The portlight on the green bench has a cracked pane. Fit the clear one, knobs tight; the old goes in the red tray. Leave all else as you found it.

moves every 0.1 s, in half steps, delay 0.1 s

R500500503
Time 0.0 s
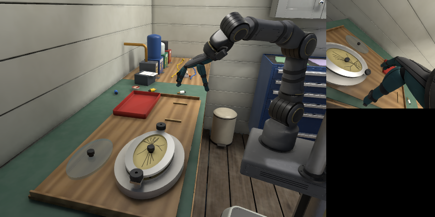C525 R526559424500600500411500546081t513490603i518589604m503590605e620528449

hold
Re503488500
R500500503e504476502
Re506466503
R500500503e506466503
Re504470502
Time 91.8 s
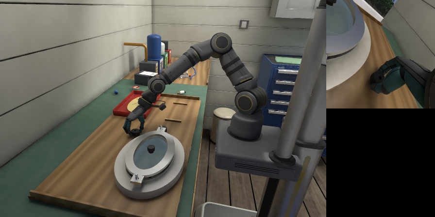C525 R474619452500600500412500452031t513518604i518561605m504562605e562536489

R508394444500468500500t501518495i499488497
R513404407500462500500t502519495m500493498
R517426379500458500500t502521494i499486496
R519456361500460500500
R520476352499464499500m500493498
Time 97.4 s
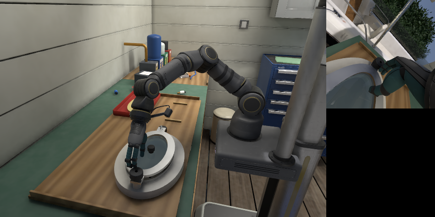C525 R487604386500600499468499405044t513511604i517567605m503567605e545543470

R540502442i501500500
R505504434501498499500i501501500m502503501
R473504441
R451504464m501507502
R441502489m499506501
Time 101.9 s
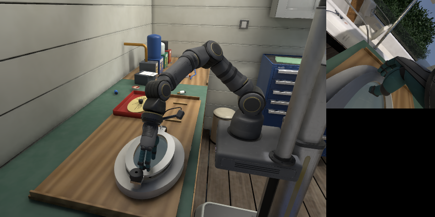C525 R494605379500600499469499405041t513511604i518566605m504563604e546543465

R451502464m500507501
R444500486m499507501
R459500502
R481500503m499501500
Rm500498500
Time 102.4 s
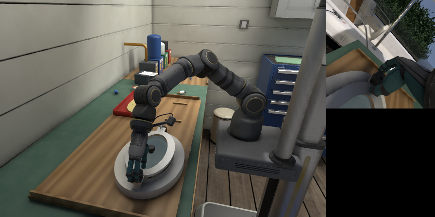C525 R485605373501600500469500405045t513511605i518568605m504571606e540549458

Rm500497500
hold
R498498504
R482498513
R468498527
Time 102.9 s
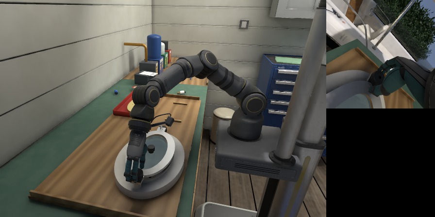C525 R484606373500600500469500405044t513511604i518568605m504568606e540550458

R468498545
R486498559
R515500562i499495500
R544500552i500492500
R568500527i501491500
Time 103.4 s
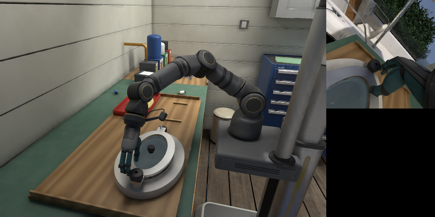C525 R481606384500600500468500405046t513511604i516572605m504568606e542547467

R578498499
R560498467i501500500
R540502442i500502500
R505504434
R476504441i500502500m500506501
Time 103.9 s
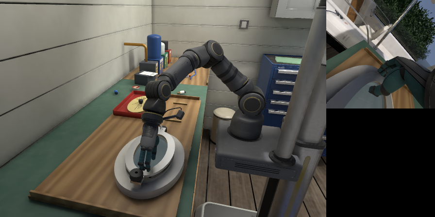C525 R494605379500600499469500405041t513511604i517566605m504563604e546542464

R451502464m500507501
R444502486t500503500i500498500m499503501
R455504498t500508499i500495500m499495499
R476506497t501517497i500490499m499490498
R493504495t502523494i500485497m500488497
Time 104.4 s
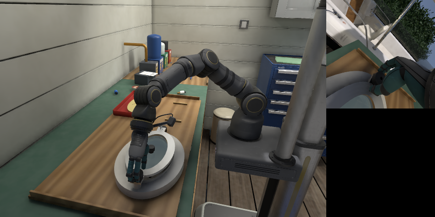C525 R484606372501600500469500405033t513518604i518563605m504564605e540549457

R497504497t502525493i499483496m500490498
Rt502525492
Rt502528490i499482495m500489497
Rt502529490m500489498
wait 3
R496502501500514500500
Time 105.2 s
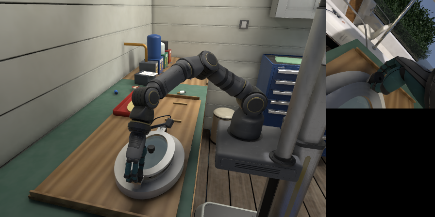C525 R484606372500600500469500405030t514518604i517560605m503561605e540550457

R496502501500532500500
R497504500500552500500t501530489
R499504501500566500500e545450470
R499504501500574500500
R497504503500576500500
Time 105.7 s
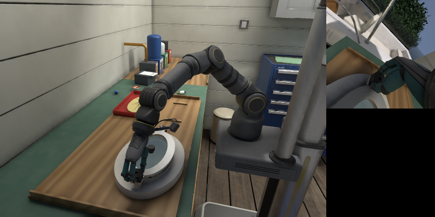C525 R484606372501600500440500420029t513518604i517560605m503561605e548541451

R497504503500576500500
R496502504500578500500
R496502504501578501500
R497502506501578501500
R497502506501578501500
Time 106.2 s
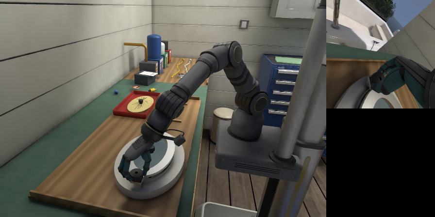C525 R484606371501600500405501468029t513518604i517560605m503561605e558537438

R497502506500578500500
R497502506500578500500
R498502507500578500500
R498504507501578501500
R500504506501574501500
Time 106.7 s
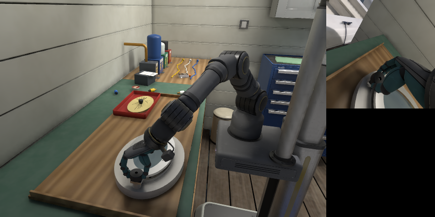C525 R483606371500600499404501528029t513519604i517560605m503561606e558545426

R501502507501564501500
R501502507500552500500t501529490m501489496
R501502507501532499500
hold
R503502506
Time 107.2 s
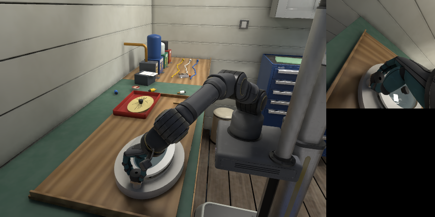C525 R483606371500600500423500564030t513518604i518560605m503561605e555557418

hold
hold
R500498503500500500500
hold
hold
hold
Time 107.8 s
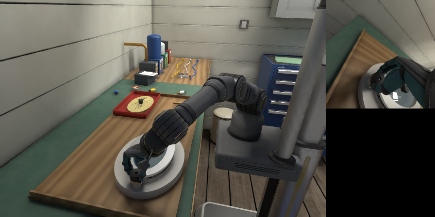C525 R483606371500600500423500564030t512518604i518560605m503561605e555558418

R500498503
hold
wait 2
R503500506500498500500t502521494i500488498m501492498
R504502507500492500500t500506499i500497500m500497500
R503502506500472500500t500499500i500501500m500501500
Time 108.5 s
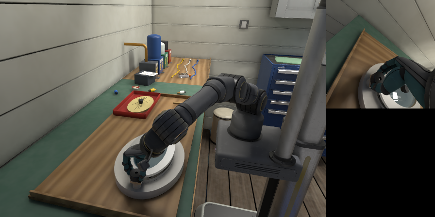C525 R483606371500600500423500564030t512518604i518561605m504562605e556556418

R501502504500448500500t499499500
R501502504500420500500t499499500i499501500m500502500
R503502503499398499500t499499500i500502500m500503500
R503500503499386499500t499495500i500505500m500505500
R503498503499382499500m500503500
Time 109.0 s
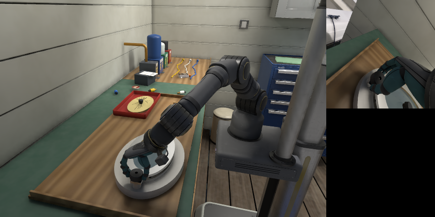C525 R484607372500600500401500515037t513515604i518563605m503565606e559540431

R501498501500380500500t500497500i500502500
R501498501500380500500
R500498500497380500500t500501500
R499496501497384500500t500504500i500497500m500497500
R497492503494400500500t500506500i500495500m500494500e417568572
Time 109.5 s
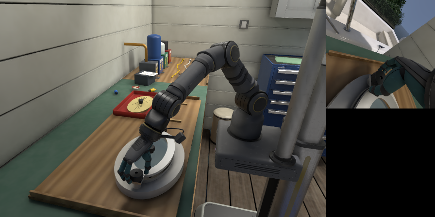C525 R484608372500600502437502422041t512512604i518566605m503566606e549540450

R496492504494420500500i500495500
R497494506496452498500t500505500i500495500m500494500
Rt500499500i500495500m500495500
Rt500504499i500497499m500498499
Rt500517497i500491498m500495498
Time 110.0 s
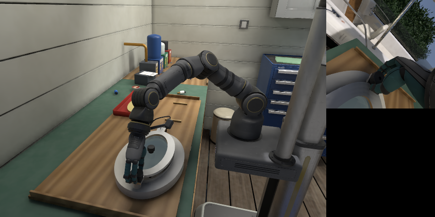C525 R484607372500600500469500405033t513515605i518560605m503561606e540549456

Rt502528491i499484495m500491496
Rt502531489i499481494m501489496
Rt502530489i499480494m501487496
R499498501500502500500
R499498501500514500500
R500498500500532500500
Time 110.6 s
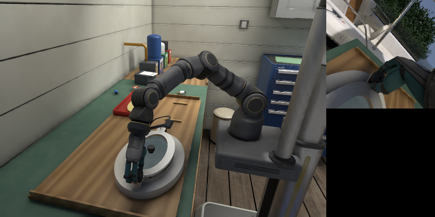C525 R484607372501600500468500405029t514518604i518559605m503560606e541549456

R500498500501552501500
R499500501501566501500
R499500501500572500500
R500498503500576500500
R498498504500576500500
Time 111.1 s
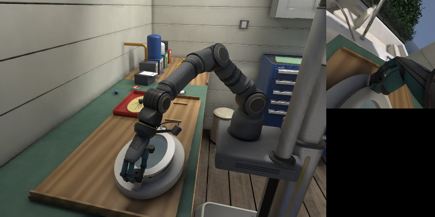C525 R484607371500600500431500428029t512517604i518559605m504560606e552539448

R498498504500576500500
R498498504499578501500
R498498504500578500500
R498498504500578500500
R498498507500574500500t509528491i498483495
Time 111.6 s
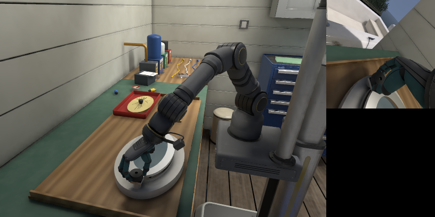C525 R484607371500600499402500480029t507518604i519558605m504561606e560538435

R498498507501560501500t511527491i498484495m500487495
R500498508503544500500t513526492i498485495
R501498504500488500500t513525493i498486496m500488496
R501498504499476499500t514525493
hold
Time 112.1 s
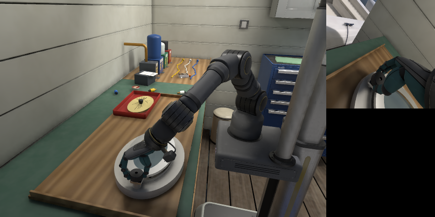C525 R484607371499600499400499505030t508518604i519558605m504561606e560539431

Ri498485495
hold
R501498501500498500500t508517496i498490497m500492498
R500498503500488500500t502504500i499498500m500498500
R501496504501482499500t500499500i500501500m500501500
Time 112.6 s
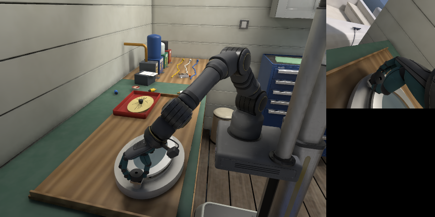C525 R484607371500600499400500499030t510517604i519559605m503561606e560539432

R501498504501486499500t500499500i500501500m500501500
Rt500499500i500502500m500502500
Rt500498500i500502500m500502500
R500498503t500493499i500506499m500506499
Rt501493500i499510500m500508499
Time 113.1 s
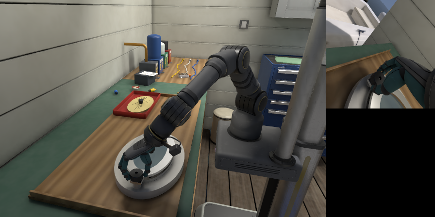C525 R484607372500600500400500491036t510514604i519563605m503564606e560538433

Rt502495500i499506500m500504499
Rt502499500i499502500
hold
hold
hold
R499500501
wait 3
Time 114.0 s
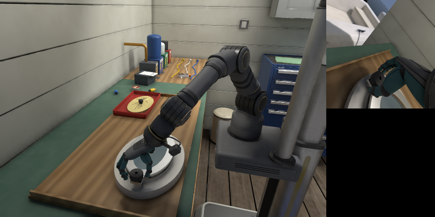C525 R484607372500600500400500492047t512509604i518569605m503570605e560539433

R501472501500504500500
R502448509500510500500t501498500i500501500m500501500
R509442546500518500500
R517456590500524500500
R524474627500528500500
R529488642500528500500
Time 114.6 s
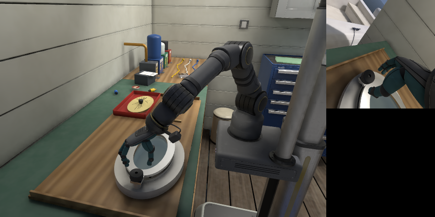C525 R486598381500600500400500503050t513508604i518570605m503570605e567531440

R530498646500530500500
R531500647501528499500
R530500649501528499500
R528500650501528499500
R530500649501528499500
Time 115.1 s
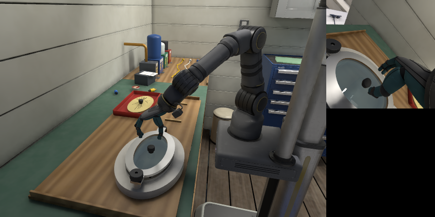C525 R493597414500600499403500525050t513508604i518570605m503570605e581523454

R530500649501528499500
R530500649500528500500
R528506644500528500500
R525526629501530499500
R520550606500530497500
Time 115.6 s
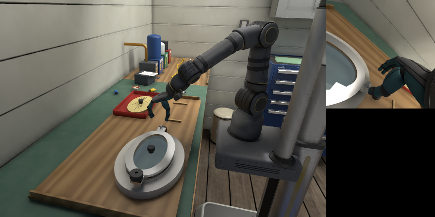C525 R501599450499600499413500548050t513508604i518570605m503570605e594521463

R514564569501526499500
R507566534500520500500
R502552511
R500536503
R499522501
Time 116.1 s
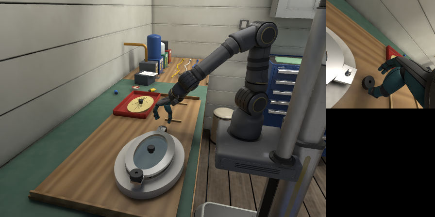C525 R503611459500600499420500560050t513508604i518570605m503570605e589521461

R499516501
hold
hold
hold
R500516503t500502500i500499500
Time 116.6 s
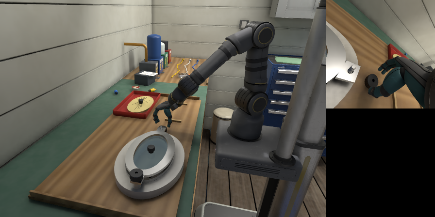C525 R503614459500600499420500560050t513508604i518570605m503570605e588521461

R500534506t500507500i500496500m500498500
R500542506t500502500i500499500
R498538504
R499522501
R499510501
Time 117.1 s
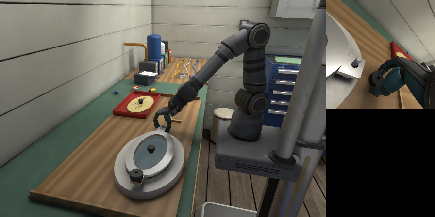C525 R502621460500600499420500560045t513511604i518569605m503569605e583522459

hold
Rt500503500i500497500m500497500
Rt500508500i500491500m500492500
Rt500506500i500493500m500494500
Rt500506500i500497500m500499500
Rt501513498i499493499m500497499
